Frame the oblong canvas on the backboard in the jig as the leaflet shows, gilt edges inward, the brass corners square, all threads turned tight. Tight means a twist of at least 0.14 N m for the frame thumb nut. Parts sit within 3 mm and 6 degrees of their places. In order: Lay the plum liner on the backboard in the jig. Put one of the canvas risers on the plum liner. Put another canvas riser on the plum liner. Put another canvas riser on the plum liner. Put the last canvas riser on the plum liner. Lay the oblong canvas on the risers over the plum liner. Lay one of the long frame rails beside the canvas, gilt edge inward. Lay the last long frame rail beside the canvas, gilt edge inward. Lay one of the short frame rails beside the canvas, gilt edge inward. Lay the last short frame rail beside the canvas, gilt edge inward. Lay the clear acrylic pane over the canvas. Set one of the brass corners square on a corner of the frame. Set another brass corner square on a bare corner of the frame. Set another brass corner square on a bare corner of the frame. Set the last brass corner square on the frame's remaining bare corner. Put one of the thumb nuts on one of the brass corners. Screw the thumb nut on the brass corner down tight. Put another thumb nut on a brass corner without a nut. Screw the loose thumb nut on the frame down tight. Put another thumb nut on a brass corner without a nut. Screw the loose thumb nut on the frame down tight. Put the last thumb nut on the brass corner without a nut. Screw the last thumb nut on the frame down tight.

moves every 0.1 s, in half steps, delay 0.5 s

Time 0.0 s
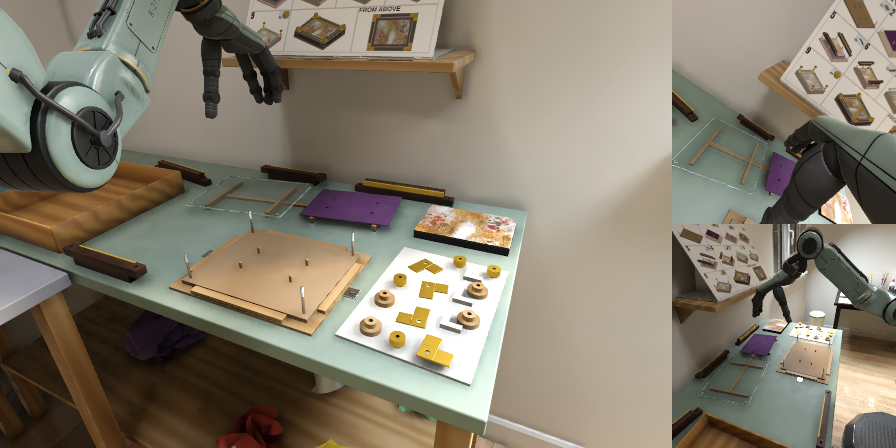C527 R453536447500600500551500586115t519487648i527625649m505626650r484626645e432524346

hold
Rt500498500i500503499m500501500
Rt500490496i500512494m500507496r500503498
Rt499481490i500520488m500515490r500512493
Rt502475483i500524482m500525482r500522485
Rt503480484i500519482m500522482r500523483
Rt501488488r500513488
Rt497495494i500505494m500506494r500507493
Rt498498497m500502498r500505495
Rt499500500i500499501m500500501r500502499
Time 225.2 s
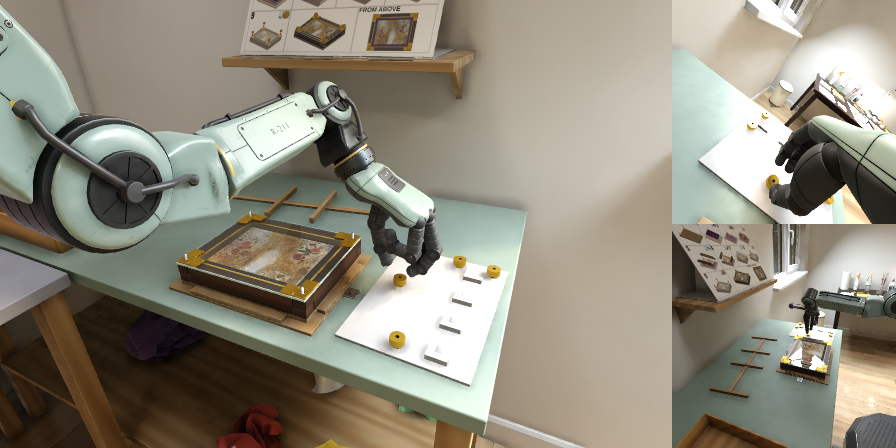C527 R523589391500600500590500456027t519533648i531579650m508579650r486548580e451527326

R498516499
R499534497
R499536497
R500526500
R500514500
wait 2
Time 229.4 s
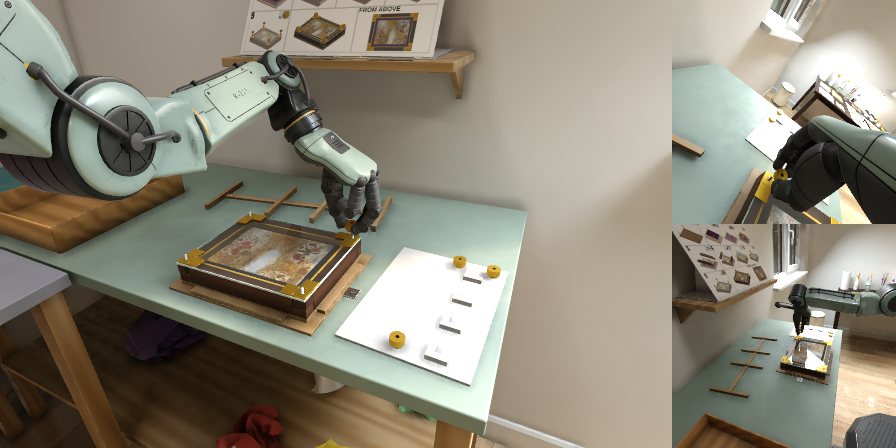C527 R504581409500600500590500456012t520539648i531570650m508570650r486551568e445521338

R500510500
R500510500
R500508500
R500506500
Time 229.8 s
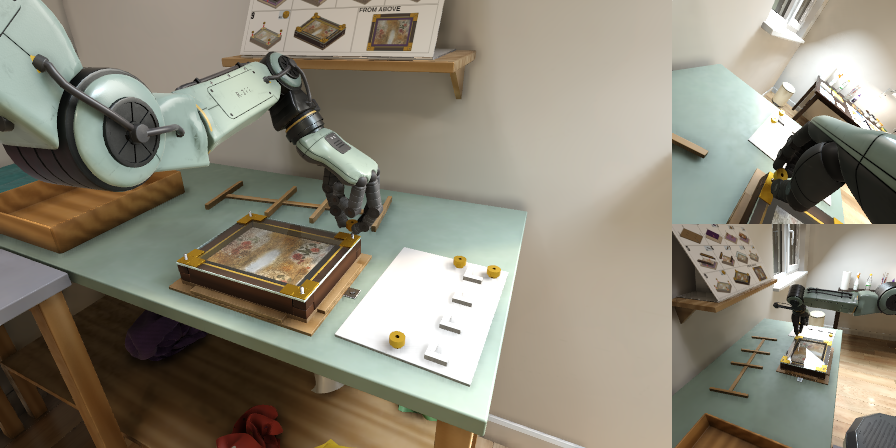C527 R504581411500600500590500456012t520539648i531570650m508570650r486551568e446520340

hold
hold
hold
R500500500498500499500t501507498i499496499r500501500
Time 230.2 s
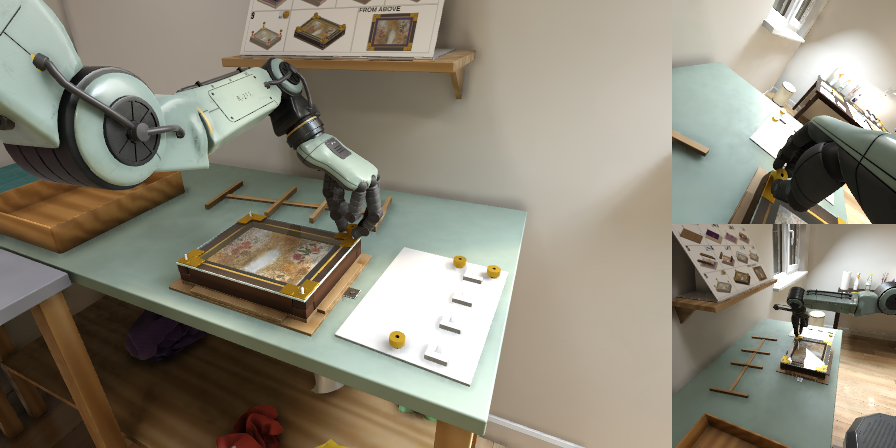C527 R504584411500600500590500456012t520539648i531570650m508570650r486551568e446520340

Rt501502500i500499500m500499500
R499500502t500499500i500501500m500501500r500499500
R499500502501500498500r500499500
R500502500499500497500t500499500i500501500m500501500
R501500498499500497500t500499500i500501500m500501500
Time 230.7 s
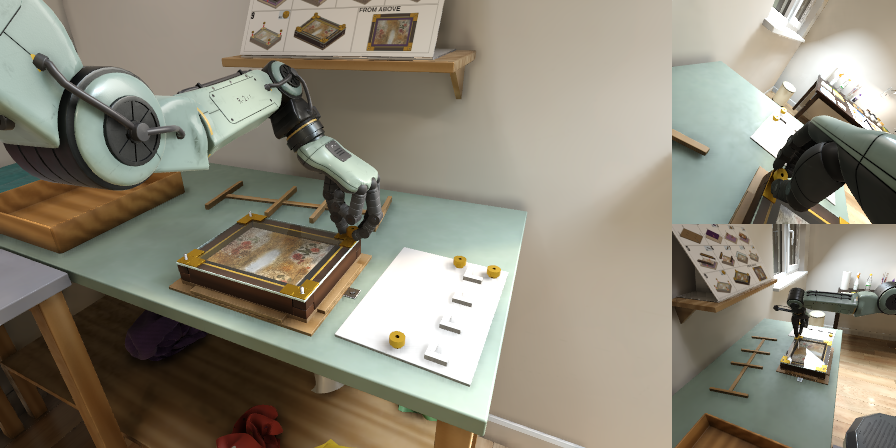C527 R504584411500600500590500456012t519539648i531570650m508570650r486551568e446520340

R503500499t500497500i500503500m500503500
R505500498t500492500i500508500m500509500r500499503
R506500496t500490500i500511500m500511500r500499506
R506500496t500489500i500512500m500512500r500498507
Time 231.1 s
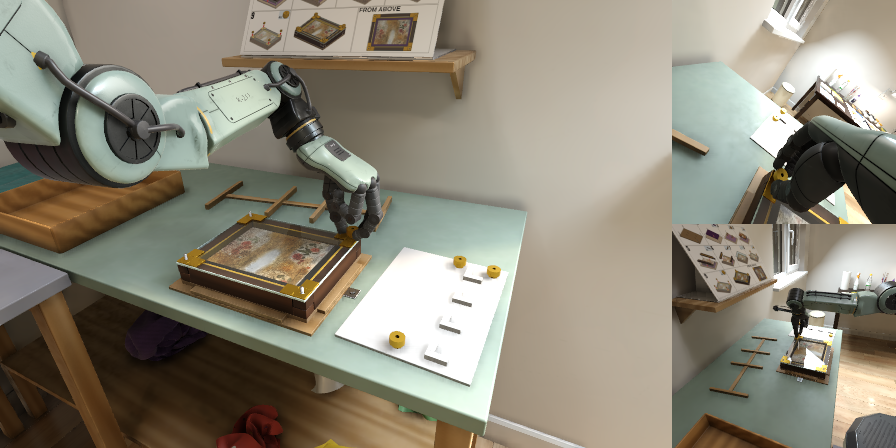C527 R504584411501600499590499456015t519538648i531571650m508572650r486550568e446520340

R506500496t500489500i500511500m500511500r500499507
R506500496t500489500i500511500m500511500r500500506
R505500498t500489500i500511500m500511500r500500504
R505500498t500489500i500511500m500510500
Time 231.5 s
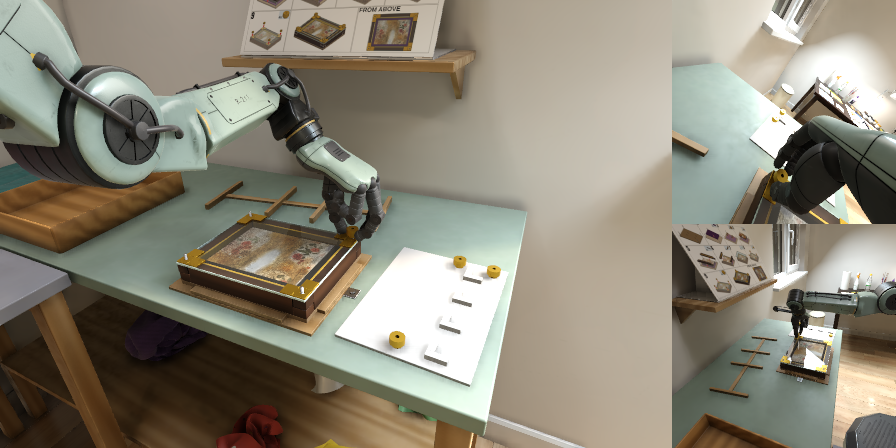C527 R505584411502600499590498456022t519534648i531575650m508576650r486550568e446520340

R506500496t500489500i500511500m500510500
R504500496t500490500i500510500m500510500
R504500496
R506500496t500498500
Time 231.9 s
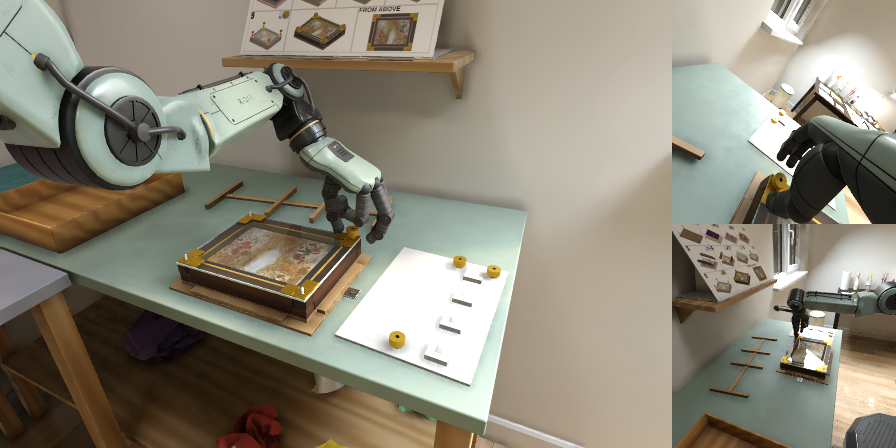C527 R506584410502600499590498455051t519520648i531590650m508591650r487548578e446520340

R505500498
R505500498
R506500496
R506500496
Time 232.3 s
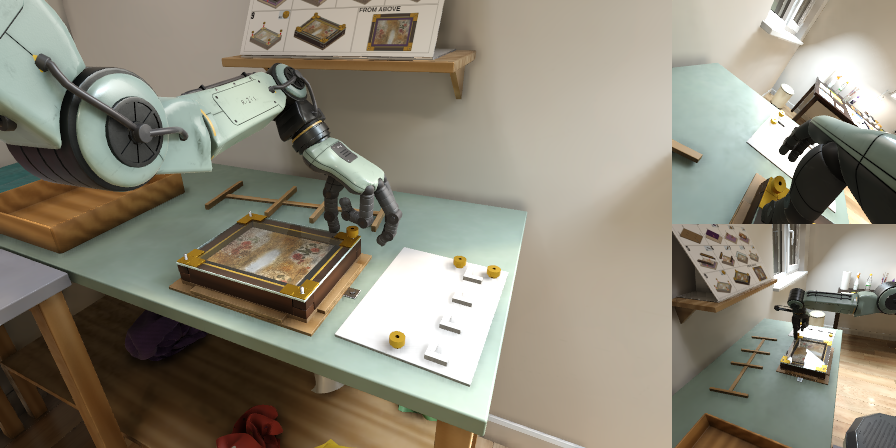C527 R507584409502600499590498456082t519505649i531606650m508606650r487548579e447521339

R506500496
R505500498
R505500498
R504500497
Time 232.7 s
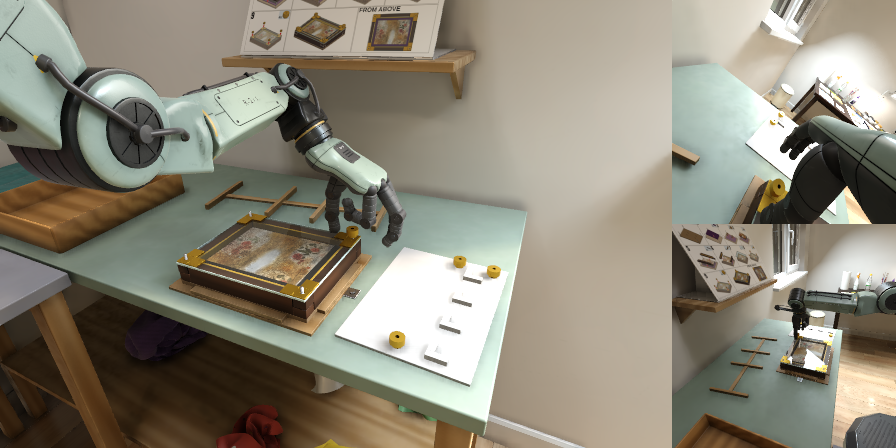C527 R509584409502600499590498456084t519504649i531607650m508608650r487548579e447521339

R504500497
R504500497
R506500496
R511500496
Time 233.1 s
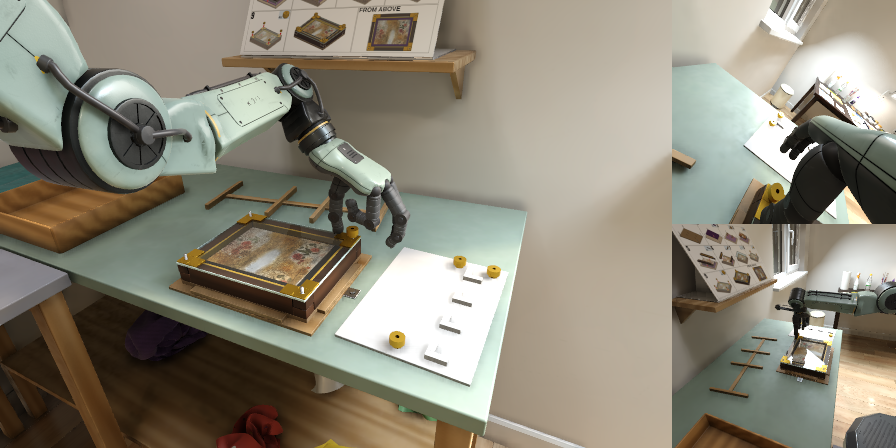C527 R510584408502600499590498455084t519504649i531607650m508608650r487548579e448521339

R517500502
R523500507
R526498506t502503501
R525498499t503506501
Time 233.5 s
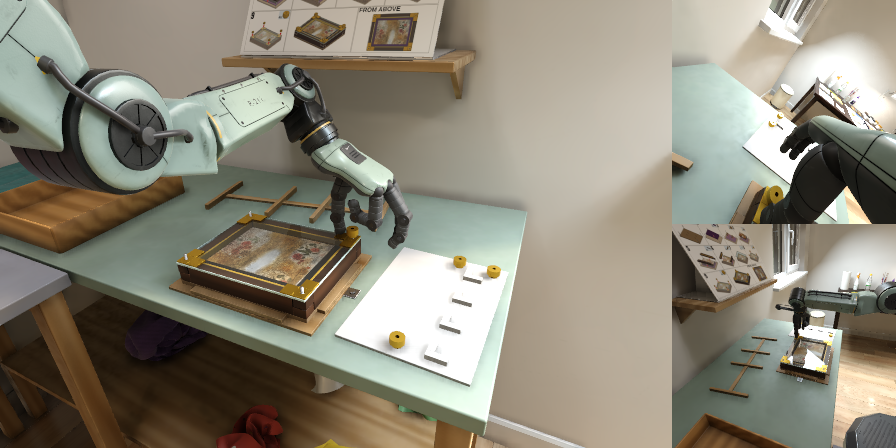C527 R511584407502600499590498456084t519504649i531607650m508608650r487548579e448521338

R523500489t502508501
R520500483t500510501
R510500476t498511501
R501500471t495510500
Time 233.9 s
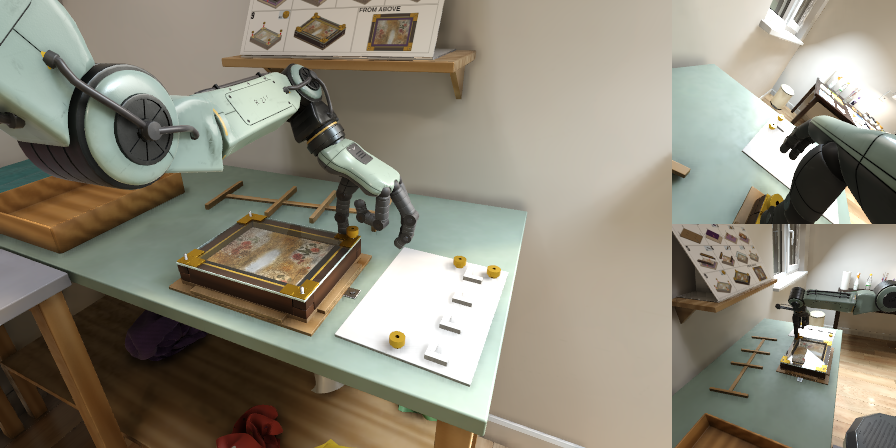C527 R514585408502600499590498456089t517500648i531607650m508608650r487548579e450519340

R491502473t492507500
R484502479t488504500
R475502487t488498499
R472504497t490493499
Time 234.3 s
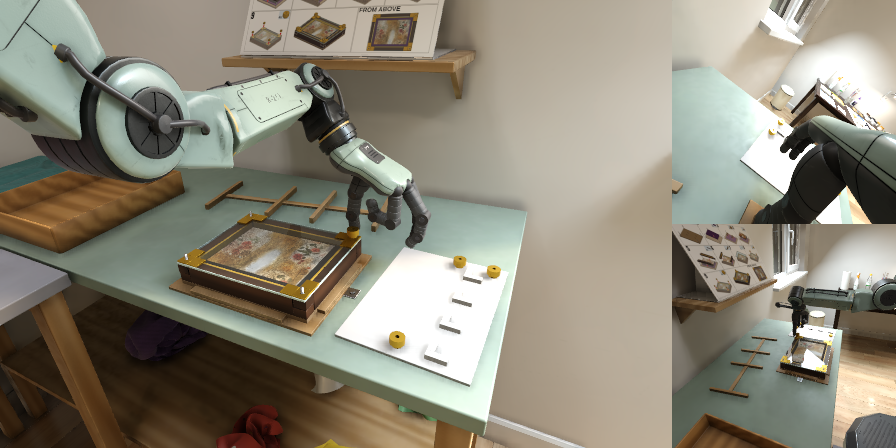C527 R519584407502600499589498455086t525502649i531607650m508608650r487548579e452520339

R475504510t494489499
R480502517t499487500
R489500521t502489500
R497500523t505492500
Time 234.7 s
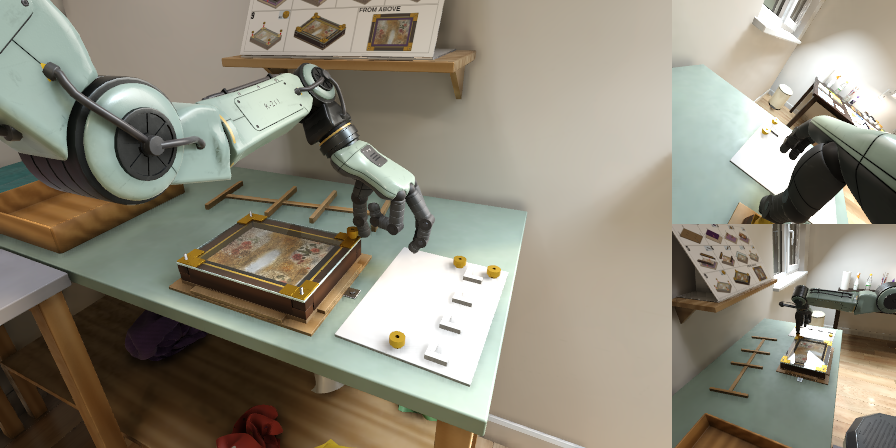C527 R518584402502600499589498455073t523515649i531607650m508608650r487548579e451522335

R507500521t507495500
R516498517t509498500
R522500509t507502500
R524500501t506505501
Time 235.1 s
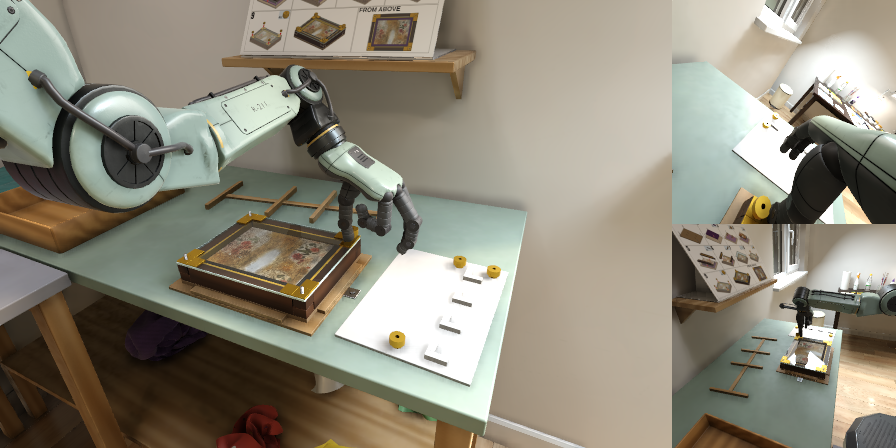C527 R513584404502600499590498456082t511506648i531607650m508608650r487548579e448522336

R522500491t503506501
R518498482t501507501
R510500476t499509501
R502500474t496509500
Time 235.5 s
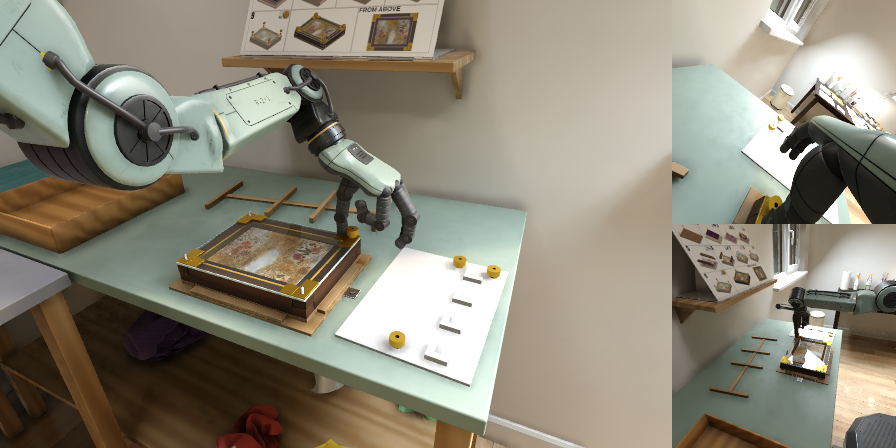C527 R515584408502600499590498456091t517497648i531607650m508608650r487548579e451519340

R490502475t493507500
R485502477
R479502480t488505500
R474502485
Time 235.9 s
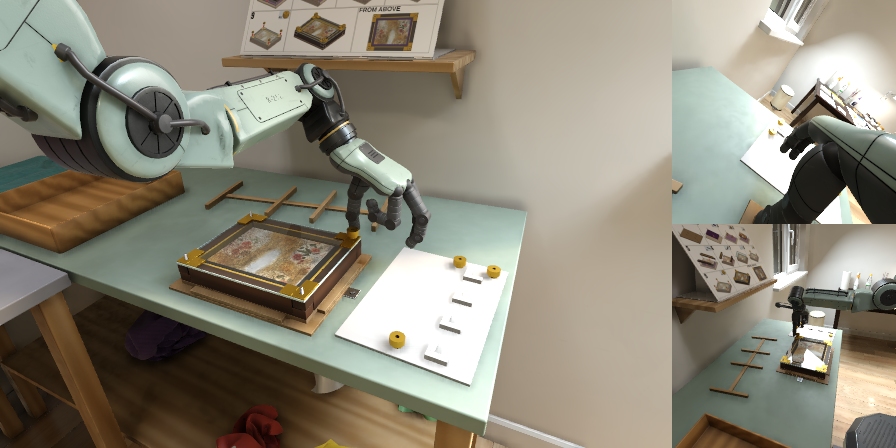C527 R519584407502600499590498456089t525499648i531607650m508608650r487548579e452519340

R474504494t480501500
R474504503t477497500
R480504508t474494500
R487506512t472490499
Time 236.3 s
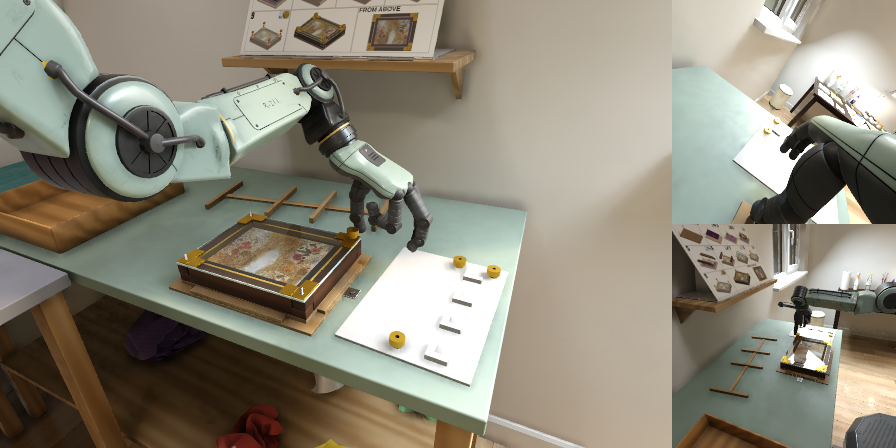C527 R518584404503600500589498454082t535506648i531607650m508608650r487548579e450522336

R496506509t472487498
R504504506t470488496
R513504497t474493495
R520502492
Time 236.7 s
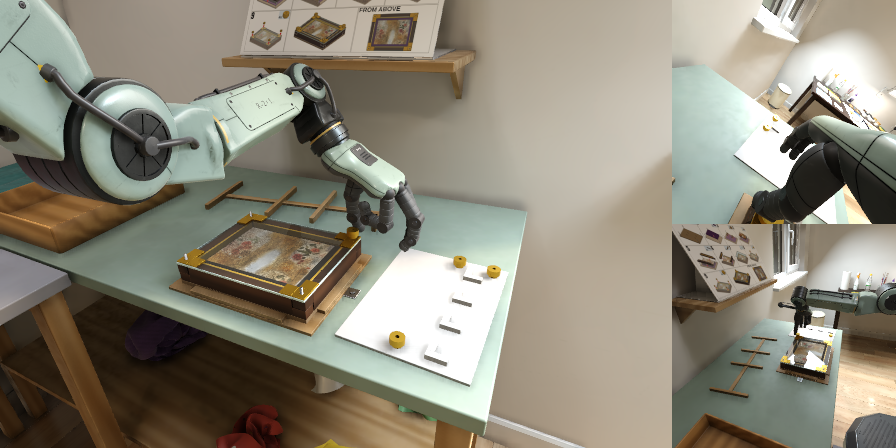C527 R515584405503600500588498453073t535515649i531607650m508608650r487548579e449521338

R522500487t493504499
R521500481t498508500
R519500471t501513501
R514500467t504517502
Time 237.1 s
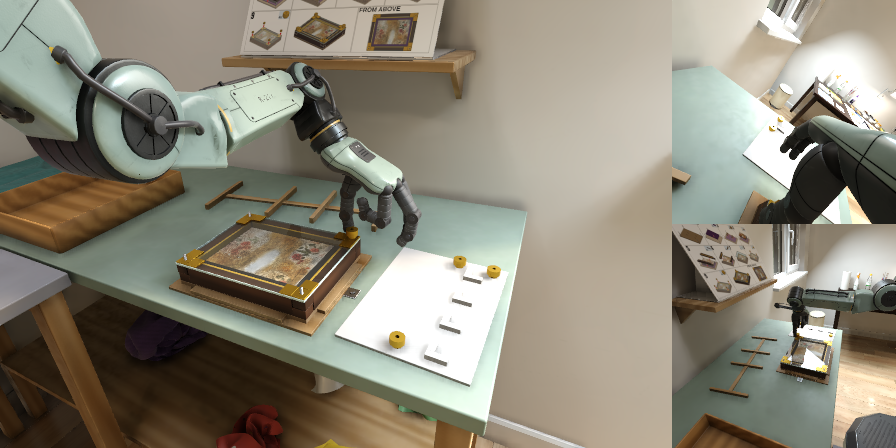C527 R515584409502600499589498454090t510498647i531607650m508608650r487548579e451518341

R510500467t506520502
R503500477t510518502
R496502491t511510501
R492500503t510498502
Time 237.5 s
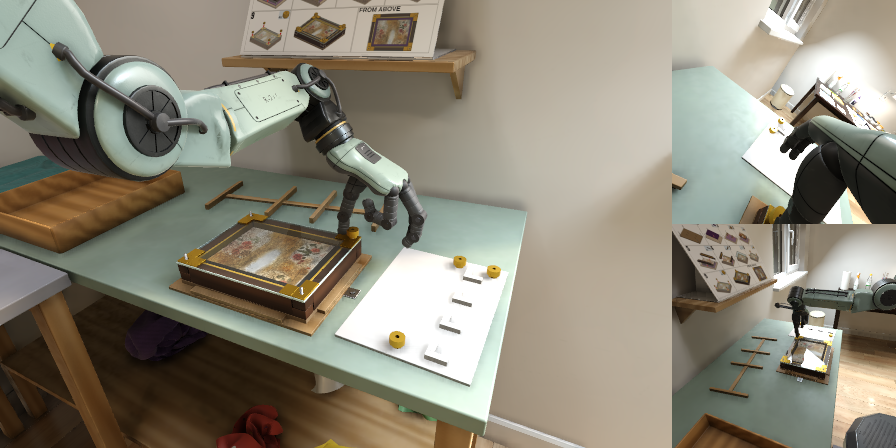C527 R517585408502600499589498455097t505491645i531607650m508608650r487548579e451520339

R491500504t508493502
Rt505492501
Rt504491500
R497502501t504490499
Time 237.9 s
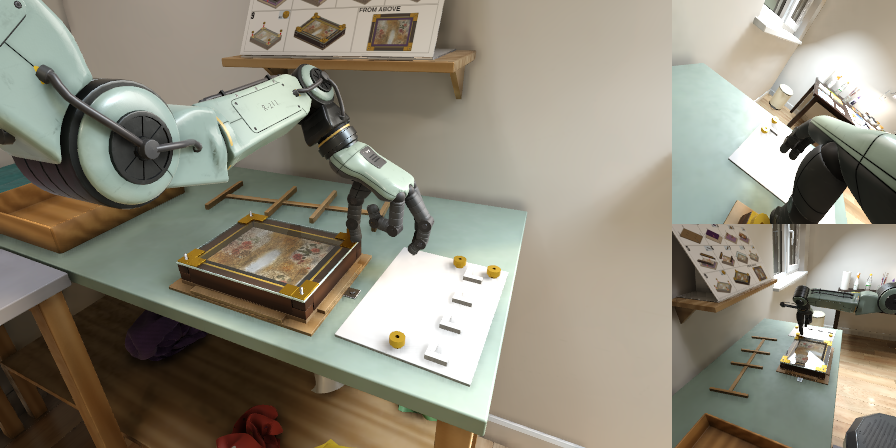C527 R518584401502600499589498455078t509510647i531607650m508608650r487548579e450523335

R487502503t504490499
R477502506t505489499
R476502512t505486499
R481500520t506485499
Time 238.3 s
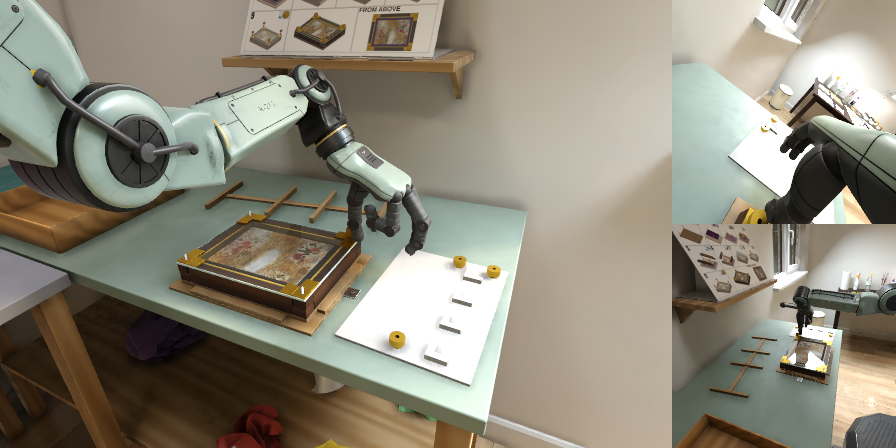C527 R517584402502600499589498455077t517512649i531607650m508608650r487548579e450523334

R492498525t507489499
R500500527
R510500521t502502501
R515498514t497507501
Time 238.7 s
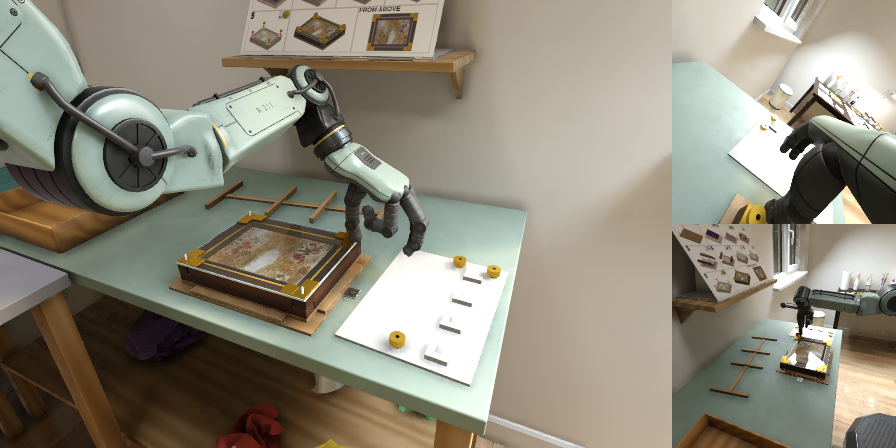C527 R515585402502600499590498456079t517509649i531607650m508608650r487548579e448524334

R520498505t496508501
R521500499
R521500493t498508501
R519500485t498509501
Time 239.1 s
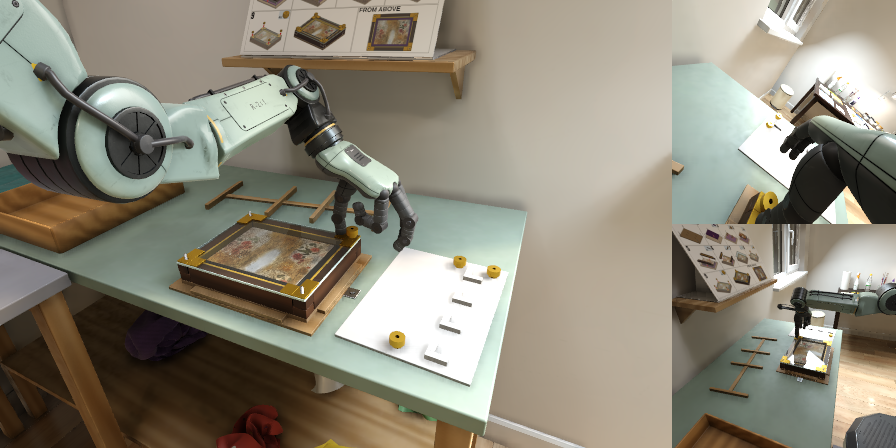C527 R513585406502600499590498456092t523496647i531607650m508608650r487548579e449521337

R512500477t497510501
R502500470t495510500
R489500472t492507500
R483502476t487506499
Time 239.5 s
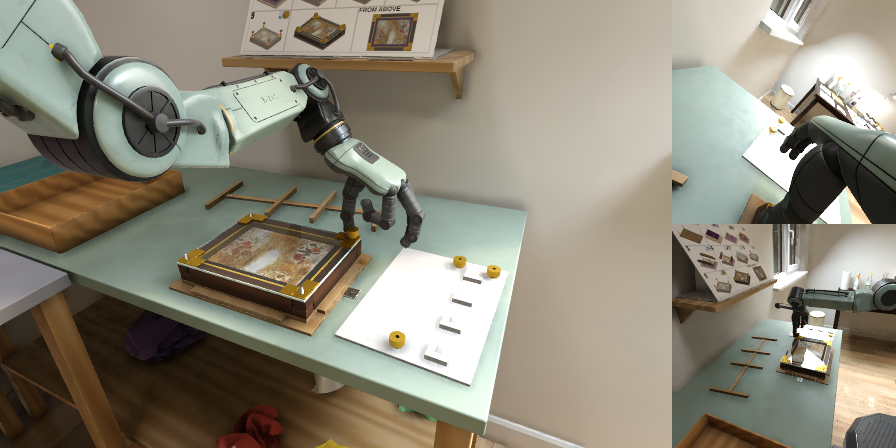C527 R516585408502600499590498456090t521498648i531607650m508608650r487548579e451518340

R475504483t485500499
R471504495t488493499
R475502510t493489499
R480502517t498488500
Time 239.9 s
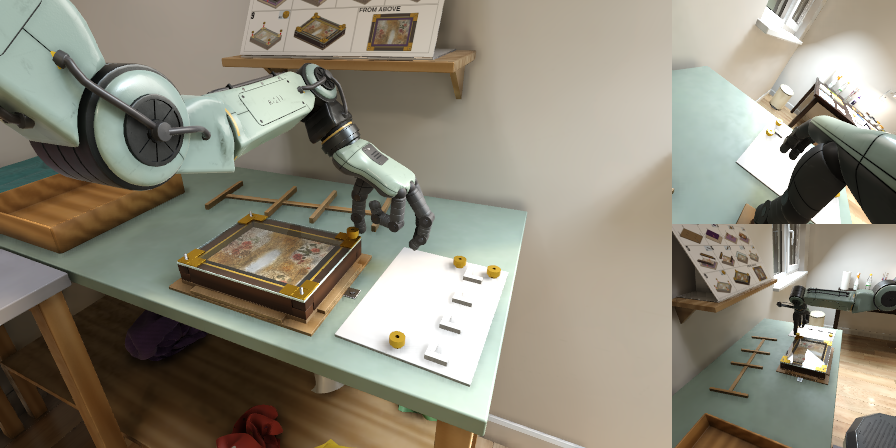C527 R519584405502600500589498455084t528505649i531607650m508608650r487548579e452520338

R489502521t503489500
R497500523t506491500
R507498521t509494500
R516500517t508498501
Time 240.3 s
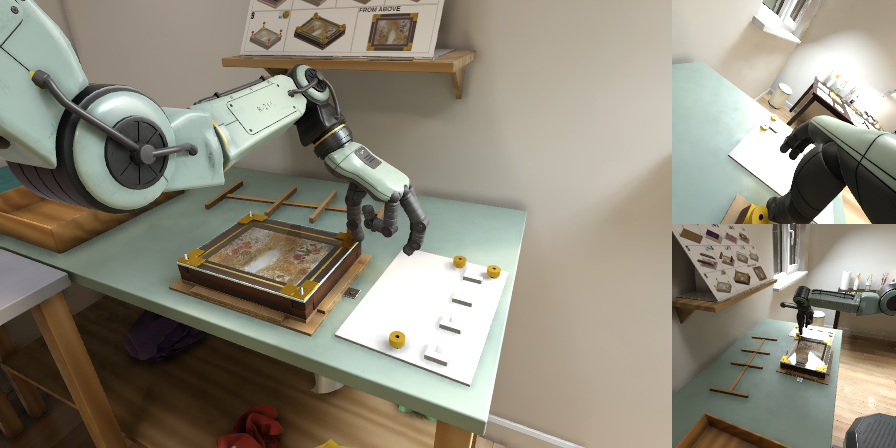C527 R515584402502600499589498455074t512515648i531607650m508608650r487548579e449523335

R521500508t507501501
R522500500t504504501
R521500490t502506501
R515500483t500506500
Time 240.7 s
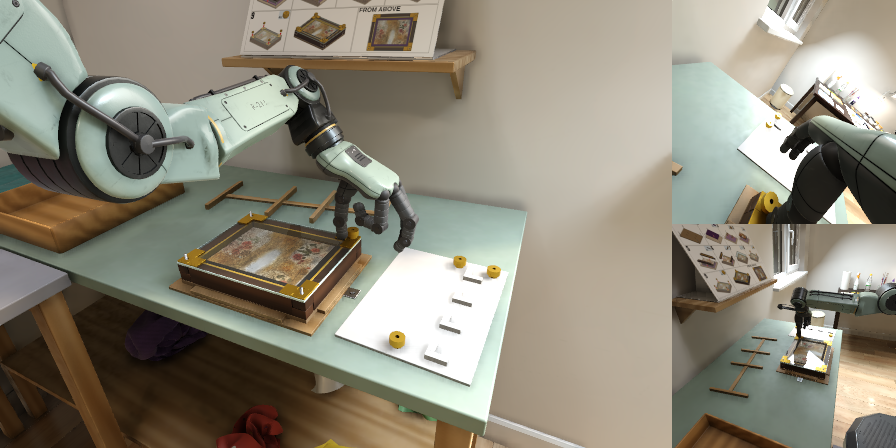C527 R513585407502600499590498456088t513501648i531607650m508608650r487548579e449520339

R509500478t498507500
R502500474t495508500
R490500475t493506500
R483502476t489507500
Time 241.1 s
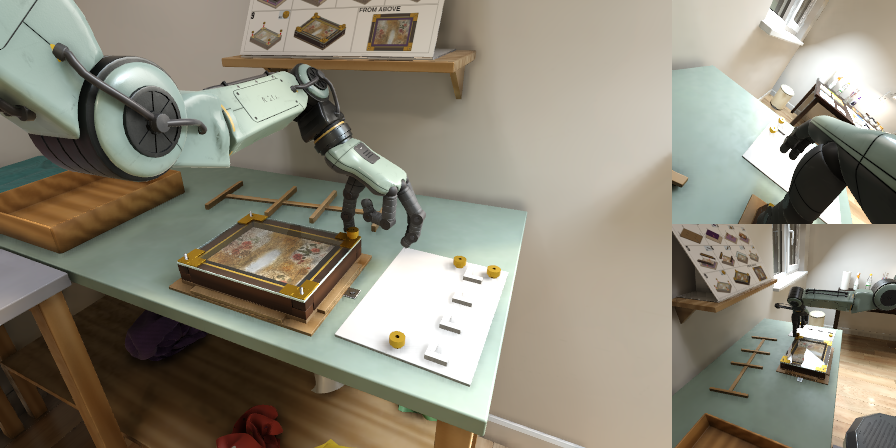C527 R517585408502600499590498456090t522499648i531607650m508608650r487548579e452518340

R478502482t487506501
R473502487
R474504494t480502500
R475504501t476498499
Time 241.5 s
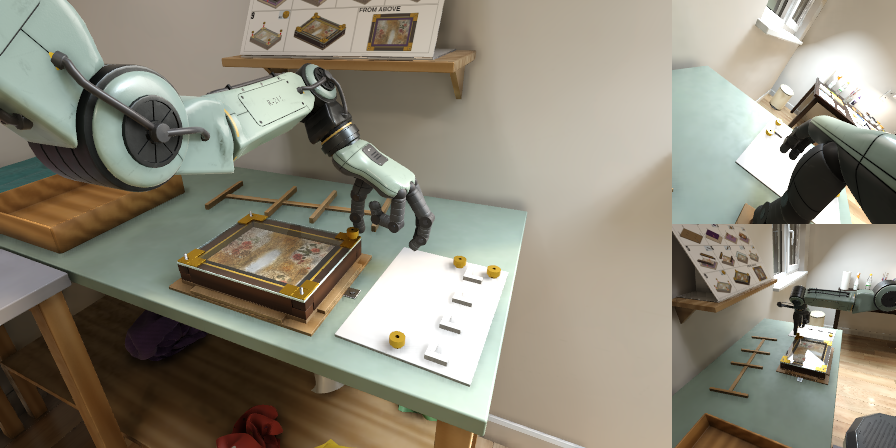C527 R519584405502600500589498455087t531502648i531607650m508608650r487548579e451521337

R480506508t474494499
R487506512t472490498
R495506511t471487497
R501504507t470485496
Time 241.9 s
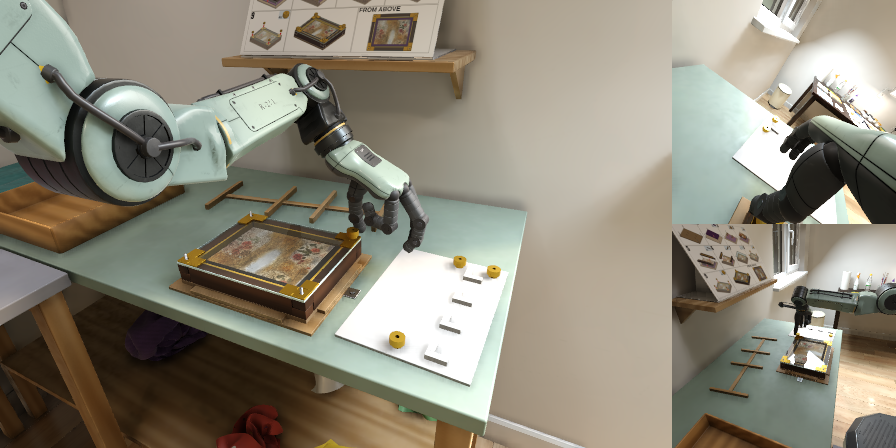C527 R516584404503600500588498453077t537512649i531607650m508608650r487548579e449522336

R507504499t472486496
R512502490t476489495
R513502482
R516502477t489504498
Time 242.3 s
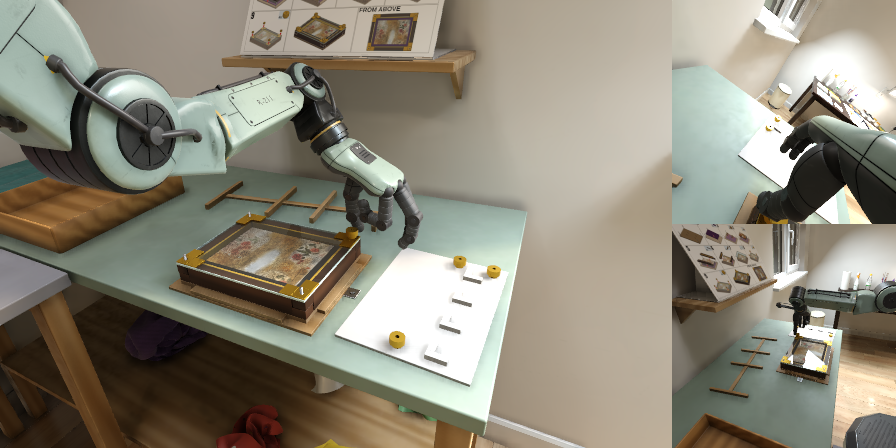C527 R515584408502600500588498453073t527515649i531607650m508608650r487548579e450519340

R513500471t494510500
R511500465t497515501
R505500467t501519502
R497500479t510516502
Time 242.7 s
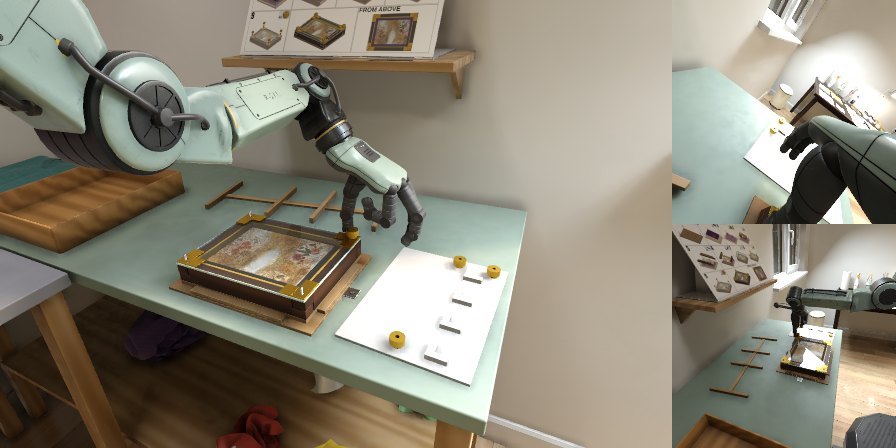C527 R517584409502600499589498454093t509495647i531607650m508608650r487548579e452518341

R481502493t513506502
R473502504t513499502
R475502510t510496502
R483500516t509494501
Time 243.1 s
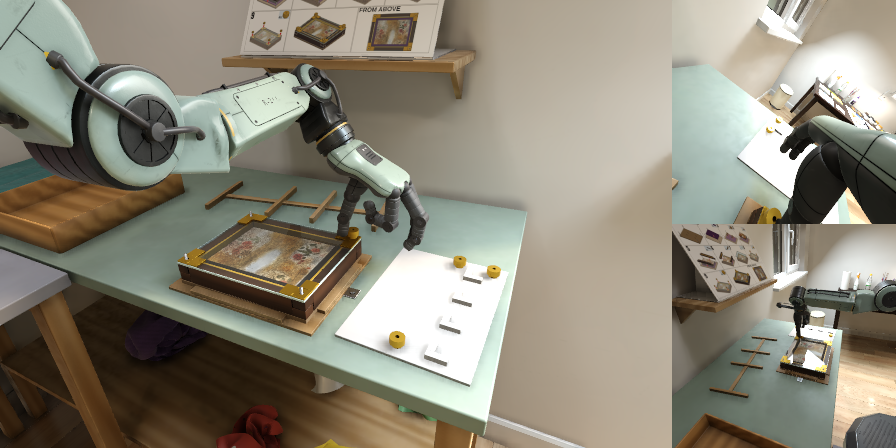C527 R517585405502600499589498455094t499494645i531607650m508608650r487548579e451521337

R493500523t508495501
R500500527t508495500
R510498525t510498501
R518498518
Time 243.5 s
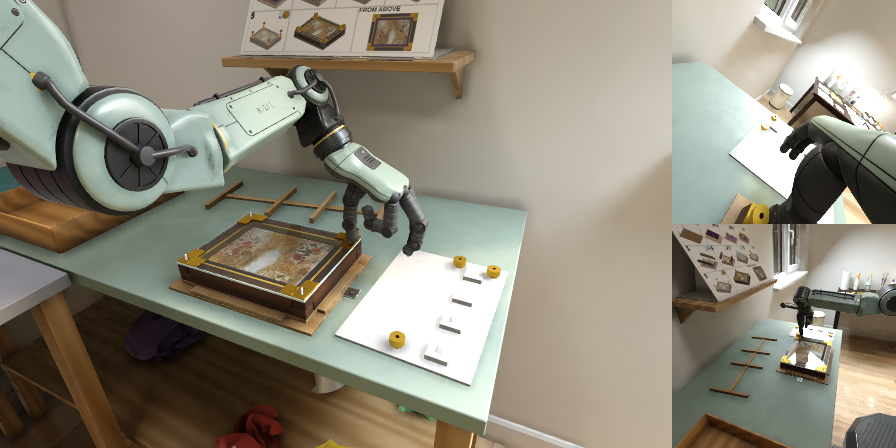C527 R515585402502600499589498455079t513510648i531607650m508608650r487548579e449523334

R523498507t506504501
R525498499t502505500
R521500490t500505500
R517500484t497505500
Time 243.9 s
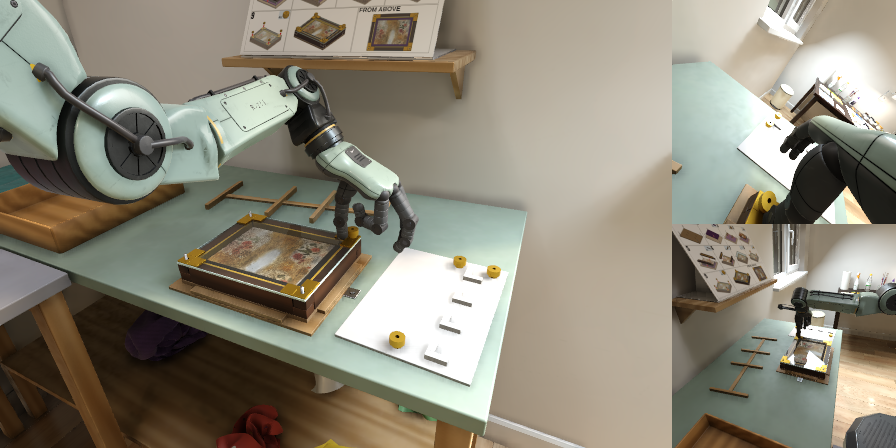C527 R513585406502600499590498456088t517500648i531607650m508608650r487548579e449521338

R508500479t495504500
R498500477t493504500
R489502477t492503500
R484502479t488501500
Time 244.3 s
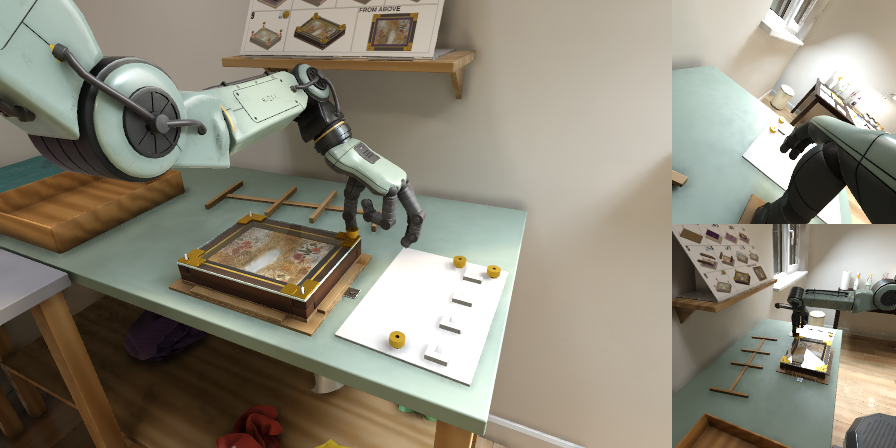C527 R517585408502600499590498456088t526501649i531607650m508608650r487548579e451519340

R477504484t486498499
R470504492t484493499
R478504500t487489498
Rt493486499
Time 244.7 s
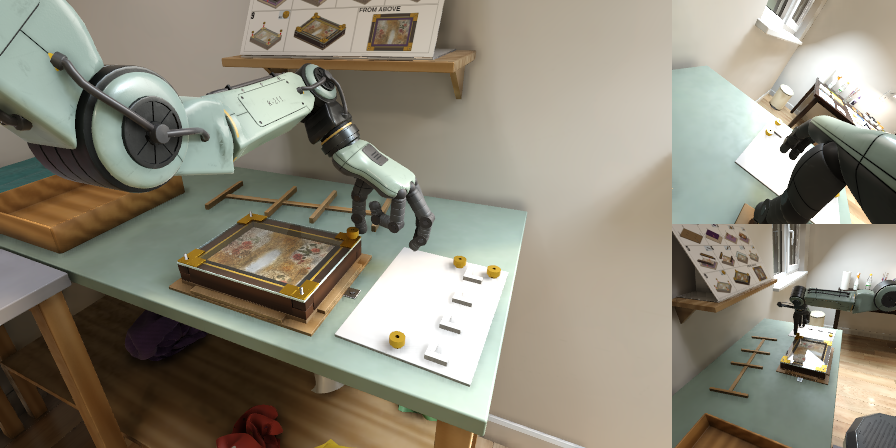C527 R519584405502600500589498455083t529506649i531607650m508608650r487548579e452520337

Rt499489499
Rt504496500
Rt507501501
Rt508503501
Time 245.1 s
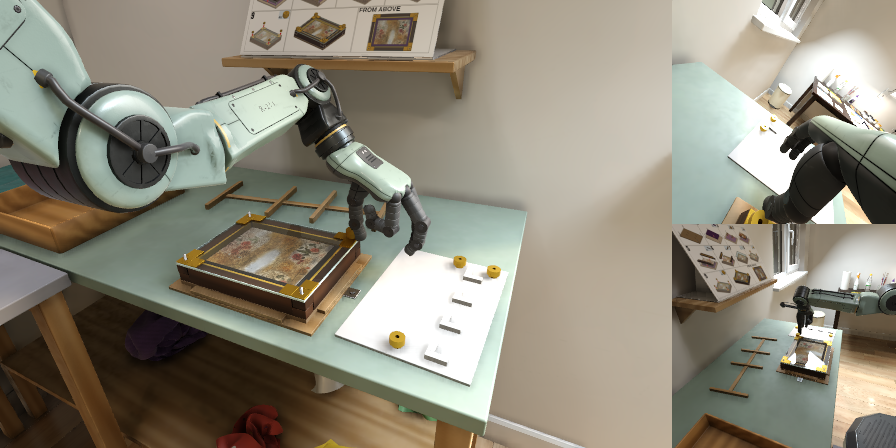C527 R515584401502600499589498455075t515513649i531607650m508608650r487548579e449523334

R496498503500496500500t507504501i500499500m500498500
R482498513500472500500t505507501i500496500m500495500
R468498524502446501500t504509501i500493500m500492500
R463498524501434503500t503510500i500490500m500490500
